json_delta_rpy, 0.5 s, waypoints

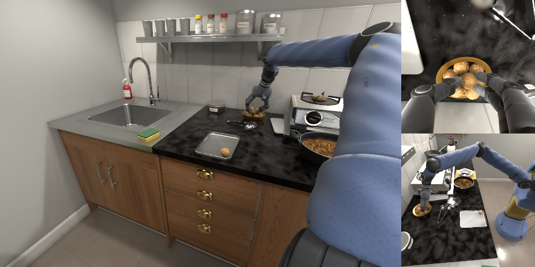R 665 -1037 66, 33 -18 -93, 78 61 16, 28, tips 0 -25 177, 15 26 178, -15 25 178. Base. Head -43 26. Camera 121 -72 421, 66 -61 -44, -68 -73 0

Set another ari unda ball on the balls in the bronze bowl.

{"arm": {"position": {"x": 0.0, "y": -0.6, "z": 0.6}, "grip": 0.29, "thumb": {"thumb_x": 0.0, "thumb_y": -10.1, "thumb_z": 0.0}, "index": {"index_x": 0.0, "index_y": 7.1, "index_z": 0.1}, "middle": {"middle_x": 0.0, "middle_y": 9.0, "middle_z": 1.0}}, "base": {"forward": 0.1, "left": 0.0, "turn_left": 0.0}, "head": {"pan": 0.1, "tilt": 0.1}}
